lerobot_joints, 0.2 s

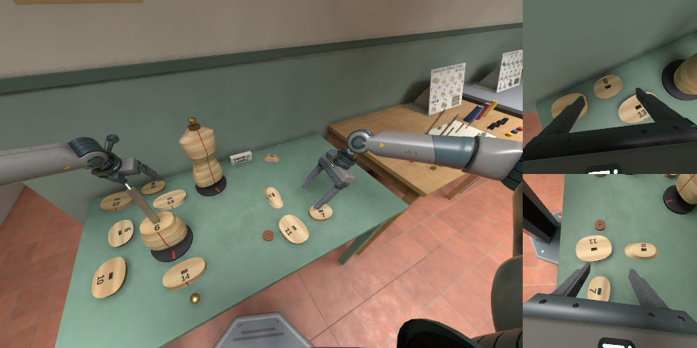R joints 86 58 -101 107 -73 61 -59, 542 -237 119, -8 44 -89, 98 19 0, 91. L joints 97 62 -117 100 -111 50 51, 688 446 120, 44 2 -90, 6 -100 1, 122. Torso joints 701. Base. Camera 136 -7 669, 70 -6 -71, -9 -100 0
{"right_j1.pos": 85.8, "right_j2.pos": 57.6, "right_j3.pos": -100.8, "right_j4.pos": 107.1, "right_j5.pos": -73.5, "right_j6.pos": 60.9, "right_j7.pos": -58.8, "right_grip.pos": 71, "left_j1.pos": 97.4, "left_j2.pos": 62.0, "left_j3.pos": -116.7, "left_j4.pos": 99.5, "left_j5.pos": -111.2, "left_j6.pos": 50.5, "left_j7.pos": 51.3, "left_grip.pos": 95, "t1.pos": 701.4, "forward.pos": 0.0, "left.pos": 0.0, "turn_left.pos": 0.0}

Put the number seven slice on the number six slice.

{"right_j1.pos": 82.3, "right_j2.pos": 62.5, "right_j3.pos": -101.2, "right_j4.pos": 105.2, "right_j5.pos": -73.1, "right_j6.pos": 60.6, "right_j7.pos": -66.6, "right_grip.pos": 71, "left_j1.pos": 92.4, "left_j2.pos": 53.8, "left_j3.pos": -115.5, "left_j4.pos": 89.2, "left_j5.pos": -115.3, "left_j6.pos": 52.7, "left_j7.pos": 67.8, "left_grip.pos": 95, "t1.pos": 701.4, "forward.pos": 0.0, "left.pos": 0.0, "turn_left.pos": 0.0}
